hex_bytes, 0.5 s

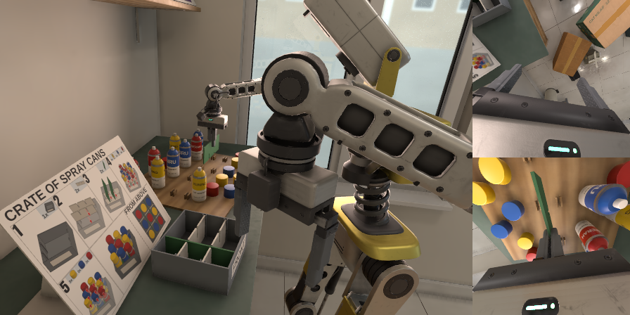R -75 446 1218, -1 100 0, -96 -1 27, 3. L 64 258 327, 0 100 0, 68 0 -73, 110. Base. Camera 566, 2 38 92, 100 -6 0

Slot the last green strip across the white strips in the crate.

C3C4497708198263E8FFF800800800800800800000800800800
